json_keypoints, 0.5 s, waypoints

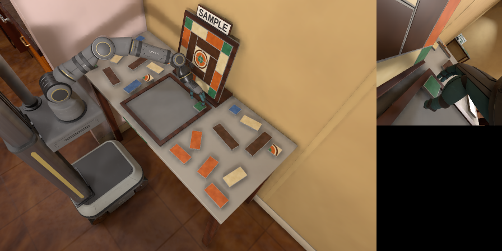R 551 -350 47, -4 -13 -99, 7 -99 12, 59, tips 13 3 105, 18 75 105, 4 74 105. Base. Camera 5 -883 960, 38 41 -83, 75 -67 1
{"arm": {"points": [555.6, -335.0, 165.5, 547.8, -311.2, 41.7, 553.5, -389.3, 51.4], "thumb": [12.6, 3.0, 104.6], "index": [18.1, 74.6, 105.4], "middle": [4.1, 74.4, 105.1]}, "base": [0.0, 0.0, 0.000]}

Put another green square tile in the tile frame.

{"arm": {"points": [560.4, -158.6, 181.6, 532.3, -137.9, 60.4, 582.0, -198.3, 63.8], "thumb": [12.7, 3.5, 104.6], "index": [18.1, 74.9, 105.4], "middle": [3.1, 74.7, 105.1]}, "base": [0.1, 0.2, 0.000]}
